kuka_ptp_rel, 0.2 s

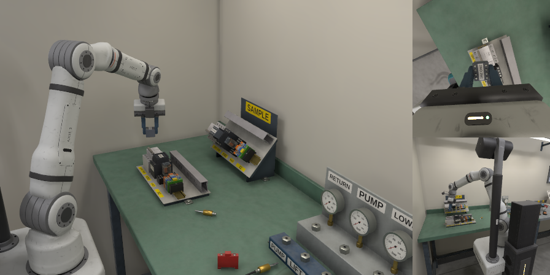R joints -39 17 96 8 58 -38, 465 358 1057, 3 18 -98, 95 -30 -3, 33. Torso joints 452. Base. Camera 24 -1026 1595, 41 84 -37, 90 -44 -1

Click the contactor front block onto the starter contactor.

PTP_REL {A1 4.96, A2 1.21, A3 -0.02, A4 3.18, A5 5.20, A6 -15.98}
GRIP(21.3)
